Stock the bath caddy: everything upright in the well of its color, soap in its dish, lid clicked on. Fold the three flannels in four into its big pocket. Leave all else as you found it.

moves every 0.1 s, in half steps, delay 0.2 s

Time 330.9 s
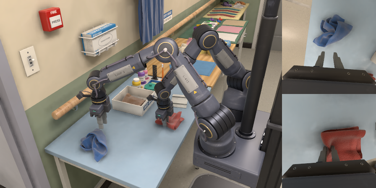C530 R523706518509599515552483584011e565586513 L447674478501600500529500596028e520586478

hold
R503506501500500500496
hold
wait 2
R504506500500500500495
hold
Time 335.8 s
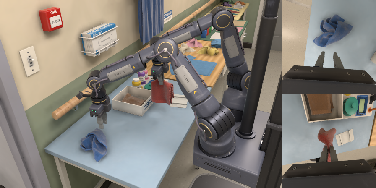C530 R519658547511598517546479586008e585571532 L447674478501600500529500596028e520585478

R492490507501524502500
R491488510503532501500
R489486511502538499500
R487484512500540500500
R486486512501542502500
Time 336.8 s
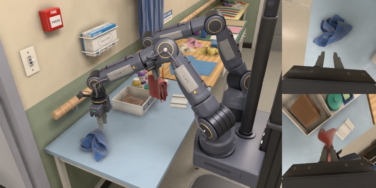C530 R513653551518598510585479547007e576576531 L447674478501600500529500596028e520585478

R487486510501540502500
R487486510500540500500
R485488511500540500500
R483492511503540501500
R482496509503540501500
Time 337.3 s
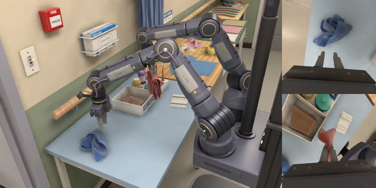C530 R509649554521598503597479515007e571579532 L447674478501600500529500596028e520585478

R482496509500540500500
R480498510498542501500
R479498511500540500500
R479500511500540500500
R479498511500540500500
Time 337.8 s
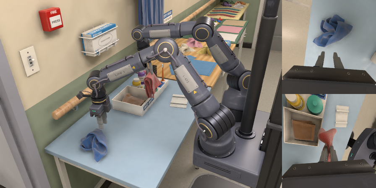C530 R503648556520598496596479480008e565584533 L447674478501600500529500596028e520585478

R480498510501540502500
R480498508501540502500
R478500509500542500500
R479500511500540500500
R479500511500540500500
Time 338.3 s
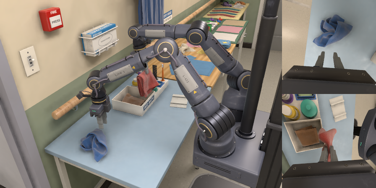C530 R497648559517598489583479448007e559589537 L447674478500600500529500596028e520585478

R478500509501540502500
R480502508501540502500
R481504508500540500500
R481506508500542500500
R481508508500542500500
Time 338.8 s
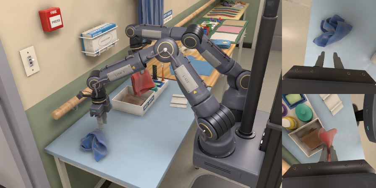C530 R491649562512598484559480422007e556594540 L447674478501600500529500596028e520585478

R481510506501540502500e486518502
R481512506503540501500e485518500
R481510506502540499500e488516503
R483510505500540500500e490514506
R481512506501542502500
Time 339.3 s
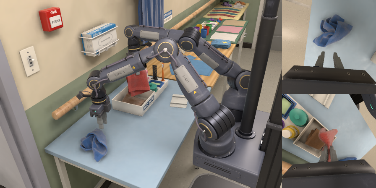C530 R485652563506598481528480406007e553597541 L447674478501600500529500596028e520585478

R481512506501540502500
R483510505500540500500
R483510507500540500500
R483510507500540500500
R483510507501536502500
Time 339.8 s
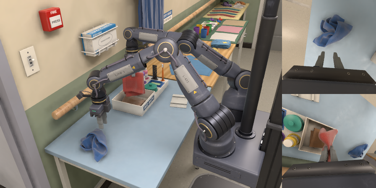C530 R480655565499598480493480402007e551600541 L447674478501600500529500596028e520585478

R487508505503530501500
R493504503500522500500e489514494
R496502502500514500500e487516488
R498500501500508500500
hold
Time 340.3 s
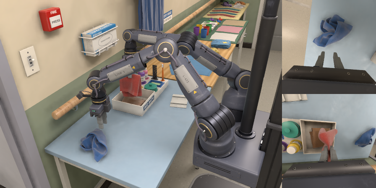C530 R476657566494598482468481407007e549602540 L447674478501600500529500596028e520585478

hold
hold
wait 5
R504502498
R503506497
R499510492
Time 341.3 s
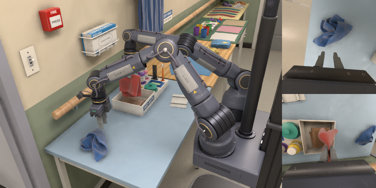C530 R475657566493598482466481408007e549603539 L447674478501600500529500596028e520585478

R498514490
R497516488
R497518486
R497520486
R498522486
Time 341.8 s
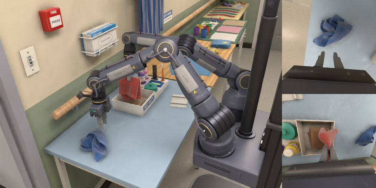C530 R474661564493598482466481408007e548604538 L447674478501600500529500596028e520585478

R497520488500500500500
R497520488
R499520492
R500520494
R501518497
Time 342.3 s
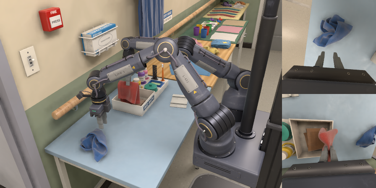C530 R473667560494598482467481408007e547605535 L447674478501600500529500596028e520585478

R502516499
R505514502498502501500
R507514508
R510514513496502502500
R509514516496502502500
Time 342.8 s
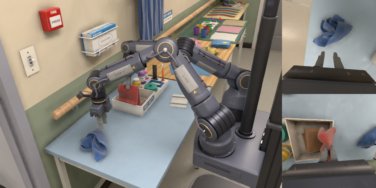C530 R473672561493598482467480408007e546606535 L447674478501600500529500596028e520585478

R513514521494502502500
R514514523494502502500
R515516526
R515518526498504501500
R515518526
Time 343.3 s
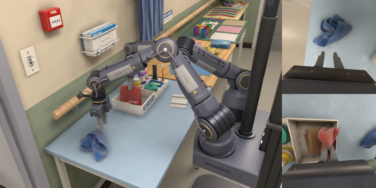C530 R476676566492597478466476409007e547606539 L447674478501600500529500596028e520585478

R517518525500504500500e493510509
R515520526502504499500
R515522526504504498500
R515524526506504498500
R514522524506504498500
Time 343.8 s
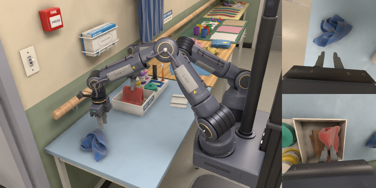C530 R479682573492597479464477410007e546607541 L447674478501600500529500596028e520585478

R514524524507504497500
R514524524507506497500
R513526521509506496500
R513526521509504496500
R512526519511504495500
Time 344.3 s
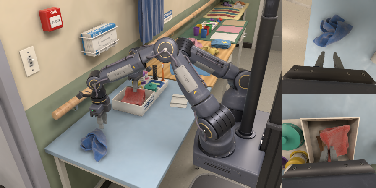C530 R482689579493599485460484410007e545609541 L447674478501600500529500596028e520585478

R512524519511504495500
R511524515510504494500
R510522513511502495500
R507520512511502495500
R506518510511502495500
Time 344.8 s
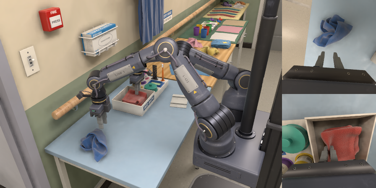C530 R484695584498600494457494410007e543612539 L447674478501600500529500596028e520585478

R506514508509502496500
R507510506506500498500
hold
R503502503
hold
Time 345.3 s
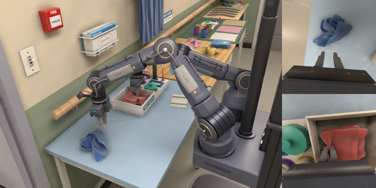C530 R485699585500600500457500410007e542614538 L447674478501600500529500596028e520585478

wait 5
R502500499502500499514
hold
hold
hold
hold
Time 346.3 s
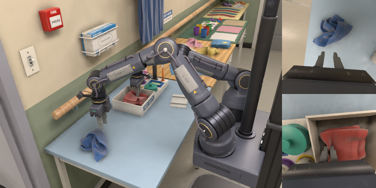C530 R485699586500600500457500410021e542615538 L447674478501600500529500596028e520585478

hold
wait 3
R503494501
R503490501
R503484501498500501500
R502478499
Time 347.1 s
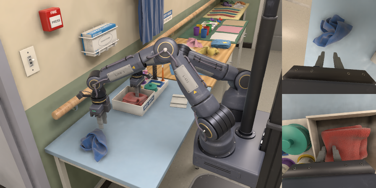C530 R485698586500600501457501410021e542614538 L447674478501600500529500596028e520585478

R500468500
R500460500
R502452499499496503500
R506446498498494501503
R509438496500490500500
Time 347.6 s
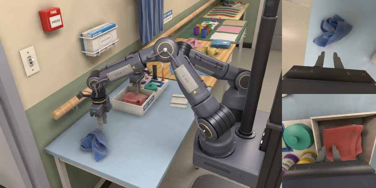C530 R485690586500600499458499409021e544611538 L447674478501600500529500596028e520585478

R510436494502488499500e511476491
R513436488500482500500e514474488
R515440485500478500500
R520450481500472500500
R525456477500466500500
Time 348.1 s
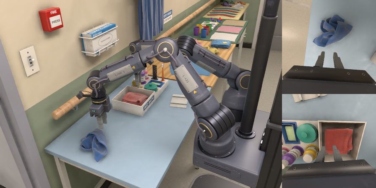C530 R487674583500600500470499405024e548603535 L447674478501600500529500596028e520585478

R525464477500466500500
R524470479500470500500
R517478484500478500500
R513486488500486500500
R507494495500492500500
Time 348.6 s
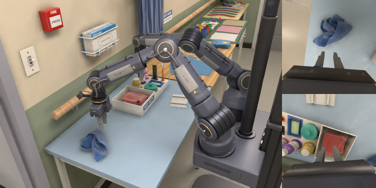C530 R492665578500600500497500400024e555594531 L447674478501600500529500596028e520585478

R504496498
hold
hold
hold
R504498500500496500500 L502500499500504500500
R508498499500490500500 L501502497500510500500
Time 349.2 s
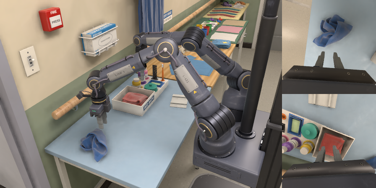C530 R493665577500600500500500400024e555593531 L447674478501600500529500596028e520585478

R511498495500482500500 L500502494500518500500
R515496494500476500503 L499504492500526500500
R519496492500468500500 L499506492501532502500
R520496492500462500500 L497506493501536502500
R523494493500460500500 L496506491500538500500
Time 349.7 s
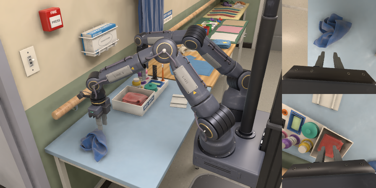C530 R496664576500600500518500402024e558590531 L447675476500600500545500589028e519585476

R523494493500460500500 L496508491500538500500
R522494491500460500500 L498508490500538500500
R522496491500462500500 L497506488500538500500
R523494493500462500500 L495508489501540502500
R523496493500462500500 L496508491501538502500e491504493
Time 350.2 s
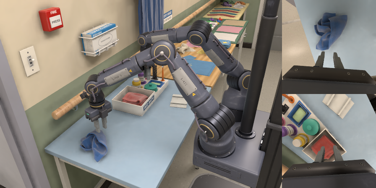C530 R501663574500600500551500414027e563585531 L445677474501600500573499568028e516585471

R522496491500460500500 L498508490500538500500
R522496491500460500500 L496508491500538500500
R522494491502460499500 L496508491500538500500
R523496493502460499500e518488497 L498506490499538503500
R523498493502462499500 L499508492501538502500
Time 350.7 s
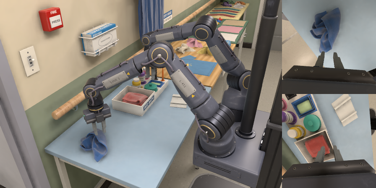C530 R506662572500600500578500438027e569580532 L444680471501600500592499539028e514586468

R525498492502462499500 L498510490500540500500
R524498490502462499500 L495512489500538500500
R524498490502460499503 L496512491500538500500
R523498493502460499500 L498512490500538500500
R523498493502460499500 L498514490500538500500
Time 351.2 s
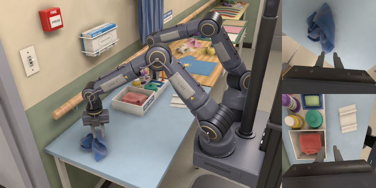C530 R512662570500600502595500469027e575576532 L442683469500600500600500506028e511587464

R524500490502460499500 L498514490500538500500
R524498490503462501500 L495514489501538502500
R525498492503462501500 L495512489501538502500
R525498492502460499500 L498512490500540500500e489508494
R522500491502460499500 L498512490500540500500
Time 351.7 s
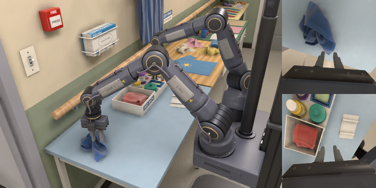C530 R517662568499600504600501504030e583572534 L441687466500600500596500471028e508588460

R522500491503462501500 L496514491500538500500
R522500491503462503500 L497514488500538500500
R520500492503460503500 L498514490500538500500
R519502492506462504500 L498512490499536503500
R519502492506462504503 L497512493501536502500
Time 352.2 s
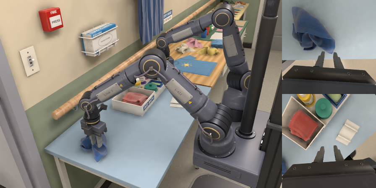C530 R522662565496600506592501539030e590569536 L440691463501600500580500440028e506590457

R519502492507462506500 L499510492500530500500
R517502493507462506500 L499508492500524500500
R517502493505462507500 L500504496500516500500
R516500491505462507503
R517502493507462506500 L502500499500504500500
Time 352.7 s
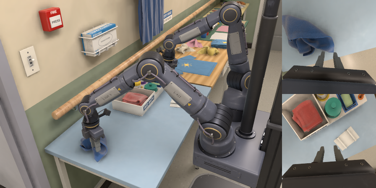C530 R526663563489599509573502568033e599567539 L439694461500600500563500422028e504591454

R518502491507462506500
R518502491505462507500
R518502491505462507500
R516502491507466506500
R512500493506470504500
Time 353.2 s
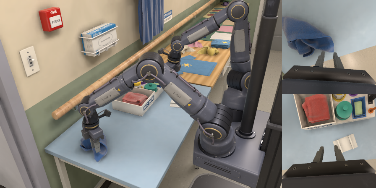C530 R530664561480597509546502589034e608565544 L439694461500600500561500421028e504592454

R511500495503478503500
R507500497501486502500
R506500498501494502500
hold
hold
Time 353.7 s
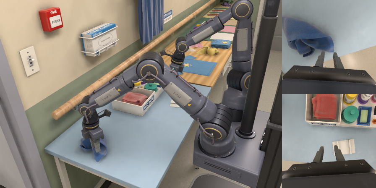C530 R532664560475597508529500596034e612565546 L439694461500600500561500421028e504592454

hold
L501502502
L501510502
L503520501
L503528501501498502500
L503534501
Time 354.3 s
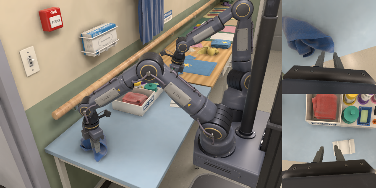C530 R532665560475597508529500596034e612565546 L439696461500600500561500421028e503593454

L501536502
L501532502
L503524501e490516513
L502520499
L502516499
